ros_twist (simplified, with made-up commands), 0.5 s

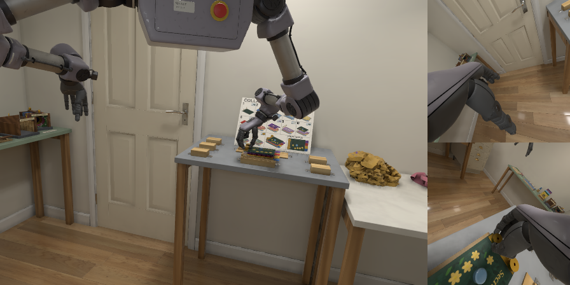R 362 -350 79, -1 0 -100, 7 100 0, 18, tips 14 31 124, 22 64 125, 5 64 125, -11 40 61, -27 38 56. L 291 343 216, 0 0 -100, -100 0 0, 96, tips 15 12 123, 26 -105 124, 5 -106 125, -16 -106 122, -40 -102 103. Base. Camera -815 146 400, 93 -26 -24, -26 -96 7

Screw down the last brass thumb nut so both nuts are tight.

right_twist: {linear: {x: 0.000, y: 0.001, z: 0.000}, angular: {x: -0.01, y: 0.01, z: -1.98}}
right_gripper: {position: 0.002}
right_thumb: {thumb_x: 0.002, thumb_y: 0.012, thumb_z: -0.005}
right_index: {index_x: -0.002, index_y: -0.004, index_z: -0.002}
right_middle: {middle_x: 0.000, middle_y: -0.004, middle_z: -0.001}
right_ring: {ring_x: 0.000, ring_y: 0.001, ring_z: -0.006}
right_little: {little_x: 0.000, little_y: 0.002, little_z: -0.005}
left_twist: {linear: {x: 0.000, y: 0.000, z: 0.000}, angular: {x: 0.00, y: 0.00, z: 0.00}}
left_gripper: {position: 0.096}
left_thumb: {thumb_x: 0.000, thumb_y: 0.000, thumb_z: 0.000}
left_index: {index_x: 0.000, index_y: 0.000, index_z: 0.000}
left_middle: {middle_x: 0.000, middle_y: 0.000, middle_z: 0.000}
left_ring: {ring_x: 0.000, ring_y: 0.000, ring_z: 0.000}
left_little: {little_x: 0.000, little_y: 0.000, little_z: 0.000}
cmd_vel: {linear: {x: 0.000, y: 0.000}, angular: {z: 0.000}}
